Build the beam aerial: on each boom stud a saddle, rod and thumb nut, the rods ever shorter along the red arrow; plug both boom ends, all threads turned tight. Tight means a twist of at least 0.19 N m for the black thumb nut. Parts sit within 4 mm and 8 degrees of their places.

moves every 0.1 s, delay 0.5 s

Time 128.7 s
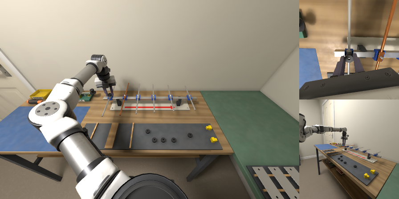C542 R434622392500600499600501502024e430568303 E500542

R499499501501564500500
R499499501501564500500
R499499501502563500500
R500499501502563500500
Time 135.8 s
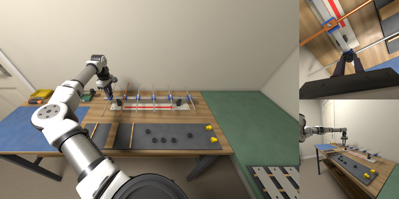C542 R434622392500600499452499412024e430571303 E500542

hold
R501500500500496500500
R501500500500476500500
R501500501500453500500
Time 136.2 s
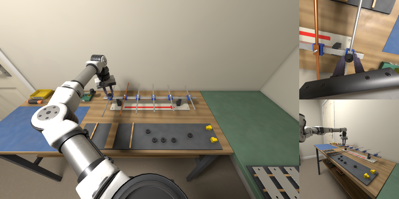C542 R434622392500600499405499468024e430572303 E500542

R499500500499439500500
R500500500499437500500
R500500500499437499500
R501500500500437499500
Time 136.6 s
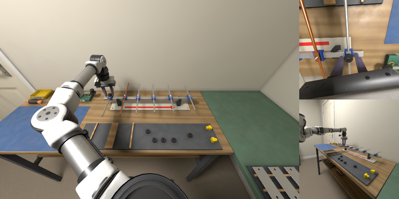C542 R434622392500600500402500481033e429572302 E500542

R500499500500437500500
R500499500499437500500
R500500500499437500500e500502499
R500501500499436499500
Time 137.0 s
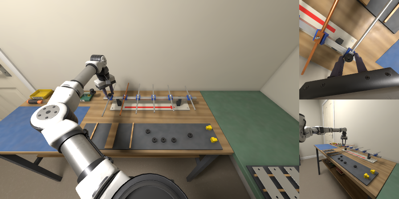C542 R434622393500600500441499420033e430571303 E500542

R500501500500436500500
R500499500500437500500
R500499500500437500500
R500500500499437499500
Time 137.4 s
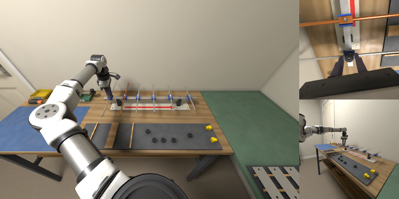C542 R434621393500600500524500403033e430570302 E500542

R500500500499437499500
R500500500499437500500
R500500500499437500500
R500500500499437500500
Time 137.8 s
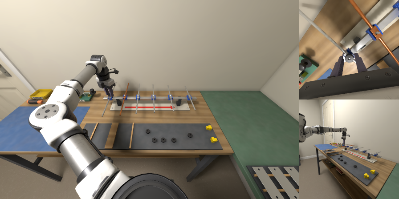C542 R434622393500600500590500457033e430570302 E500542

R500500500500436500500
R500500500500436500500
R500500500499437500500
R500500500499441499483
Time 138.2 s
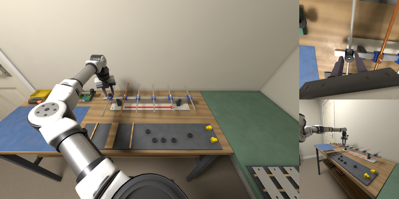C542 R434622392500600500591500542033e430568302 E500542

R500500500500461500500
R500500500500484500500
hold
R500500501500500500500
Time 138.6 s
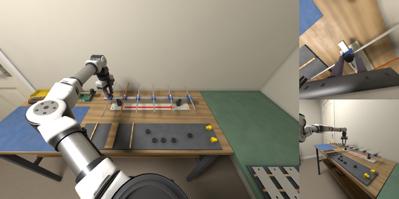C542 R434622392500600500525500597033e430566302 E500542

hold
hold
hold
R500500501500524500500
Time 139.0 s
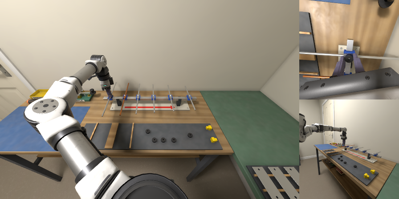C542 R434622392500600500469500595025e431565302 E500542

R500500501501547500500
R500500501501560500500
R500500501501561500500
R500500501501561500500
R500500500501561500500
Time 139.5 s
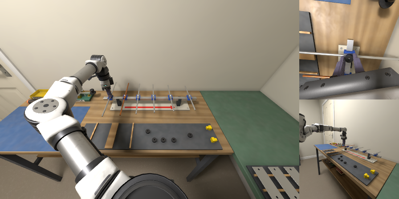C542 R434622392500600500470500596025e431565302 E500542

R500500500502561500500
R500500500502561500500
R500500500501561500500
R500500500501561499500
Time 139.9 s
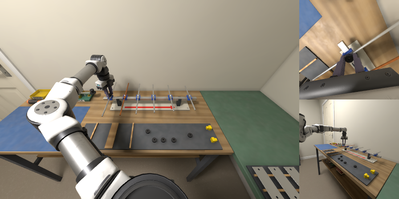C542 R434622392500600499549501587025e430566302 E500542

R500500500501560499500
R499500500501560500500
R499500500501561500500
R499500500501561500500
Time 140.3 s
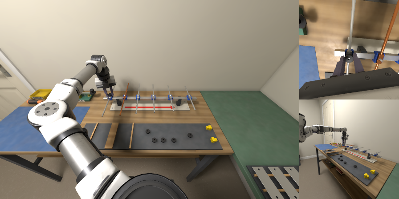C542 R434622393499600500598501521025e430568302 E500542

R499500500501560500500
R499500500501560500500
R499500500501561501500
R499500500501560501500
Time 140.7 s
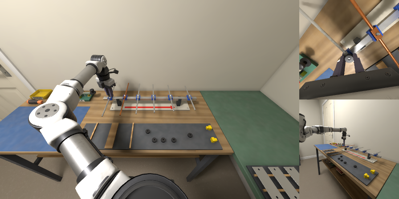C542 R434622393500600500581500441025e430569302 E500542

R499500501501555501500
R500500500501549500500
R500500500501541500500
R500500500500534500500
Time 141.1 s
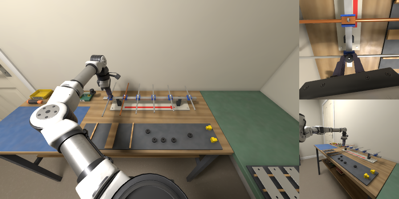C542 R434622392501600499510499400025e430571302 E500542

R500500500500521500500
R500500499500510500500
hold
hold
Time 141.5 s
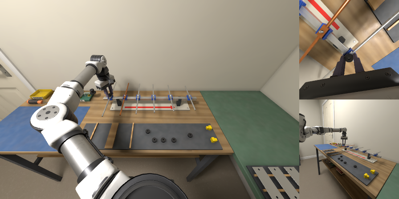C542 R434622393500600500442500419025e430572302 E500542

hold
hold
hold
R500500499500515500500
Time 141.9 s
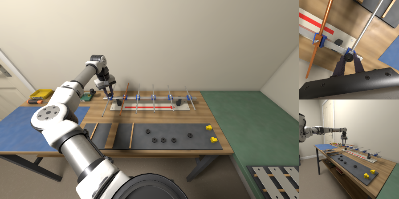C542 R434622393500600500424500435025e430572303 E500542

R500500499500530500500
R500500500500538500500
R500500500501536500510
R500500500501524500508
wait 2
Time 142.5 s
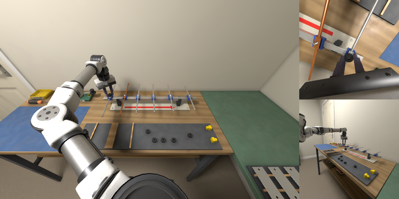C542 R434622393500600500417500445025e430572302 E500542

hold
hold
hold
hold
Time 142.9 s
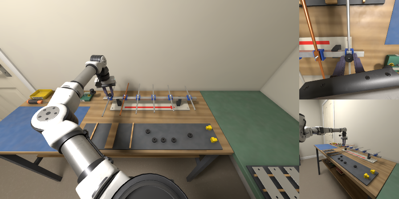C542 R434622393500600500402500481025e429572302 E500542

R500488500
R503477497500498500505
R520476483500486500500
R538485467499473500500
R548493457499463500500
R551498454499459500500
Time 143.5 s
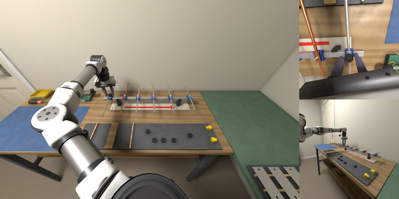C542 R434622393500600500402500482033e430572302 E500542

R553501453499455500500
R553502453499452499500
R553502454499449499500e494490483
R553501454499447499500e497487487
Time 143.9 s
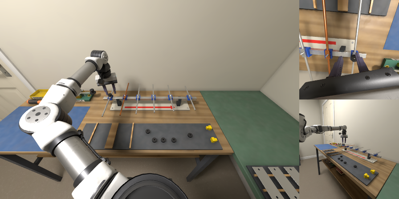C542 R441614386500600500406500465038e427568298 E500542

R554501454499447499500
R553503454499448499500
R551510455499451499500
R547519458499453499500
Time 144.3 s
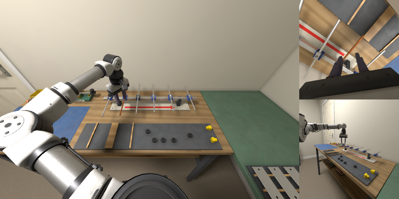C542 R462614368499600501443500418038e422564287 E500542

R535535469499457499500
R521546482499461499500
R509543493499471499500
R503530498500481499500
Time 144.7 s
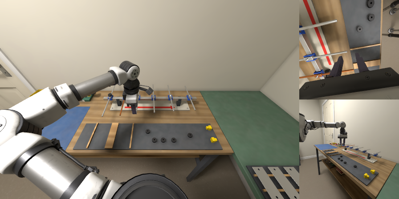C542 R483614350499600501512501401038e422557283 E500542

R501515499500491500500
hold
hold
hold
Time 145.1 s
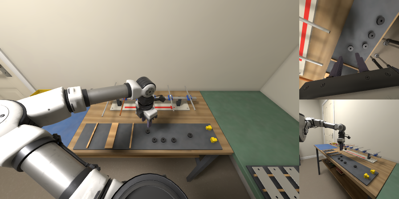C542 R497627337500600500566500425038e424553286 E500542

hold
hold
hold
R500506501
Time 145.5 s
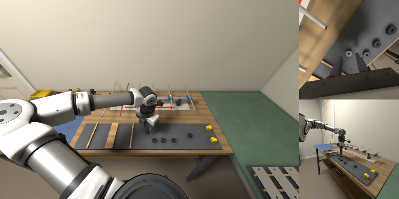C542 R498635336500600499578500438038e425555288 E500542

R500512501
R500517501
R500518500
R500515500
R500511500501500500478
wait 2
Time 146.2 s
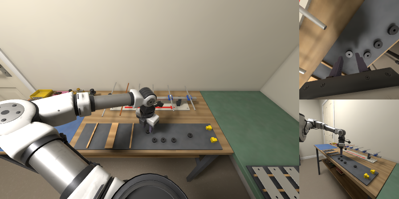C542 R498637336500600500578500438038e425556289 E500542

hold
R500500500
hold
hold
